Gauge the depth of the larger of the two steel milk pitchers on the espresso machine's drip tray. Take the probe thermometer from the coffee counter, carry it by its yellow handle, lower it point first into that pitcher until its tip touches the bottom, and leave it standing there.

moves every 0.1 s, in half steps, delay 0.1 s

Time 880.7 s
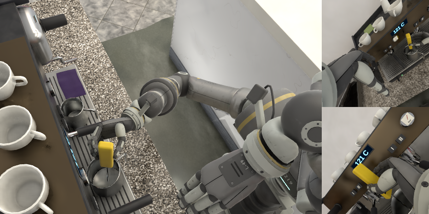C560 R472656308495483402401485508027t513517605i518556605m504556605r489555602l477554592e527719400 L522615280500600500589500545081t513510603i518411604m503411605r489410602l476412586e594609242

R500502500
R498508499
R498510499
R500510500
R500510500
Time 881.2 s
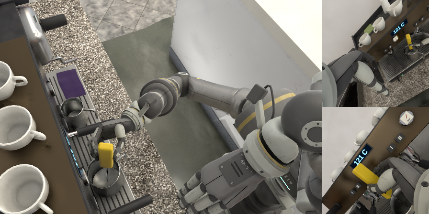C560 R472657308495483402401485508027t513517605i518556605m504556605r489555602l477554591e528720400 L522615280500600500589500545081t513510603i518411604m503411605r489410602l476412586e594609242

R498512499
R500500500500500500500
R498498499501500498500
hold
hold
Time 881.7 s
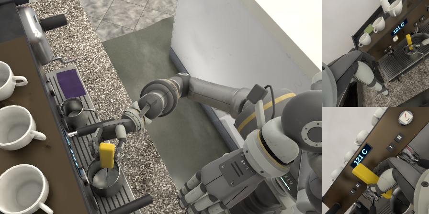C560 R472658307495483402401484507027t513517605i518556605m504556605r489555602l477554591e528720400 L522615280500600500589500545081t513510603i518411604m503411605r489410602l476412586e594609242

hold
hold
R513504506494500513500t501527491i499487496l500499500
R529506514487500527500
R537512520484500532500
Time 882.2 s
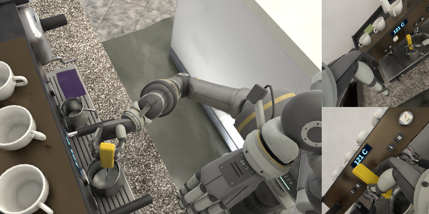C560 R474658308497479402403478508027t514517605i518557605m504556605r489555602l477554592e531725400 L522615280500600500589500545081t513510603i518411604m503411605r489410602l476412586e594609242

R536518519482498534500
R532524516482500534500
R532528516484500532500
R529530514485500531500
R521528512488500526500
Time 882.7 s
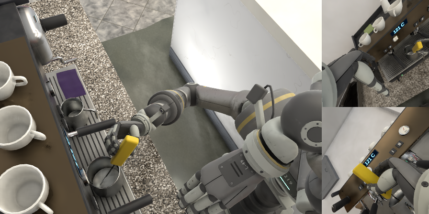C560 R484663313505465406414451513027t514517605i518557605m504556605r489555602l477554592e543737399 L522615280500600500589500545081t513510603i518411604m503411605r489410602l476412586e594609242

R511518505493500514500
R504508501
hold
hold
Rt500520495i499490498m500493498r501498500
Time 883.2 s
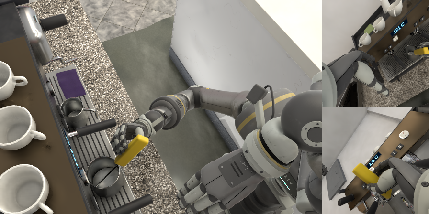C560 R486667315509461408419444516027t513517604i518557605m504556605r489555602l477554592e545738399 L522615280500600500589500545081t513510603i518411604m503411605r489410602l476412586e594609242

R502500501t500507499i500497499m500498499r500499500l500499500
R503502502t500499500i501500500m500500499r500500499l500501500
Ri500501500m500501500r500501500
R502502501t501500500m500501500r500501500l500501500
R502502504i500502500m500501500r500501500l500501500
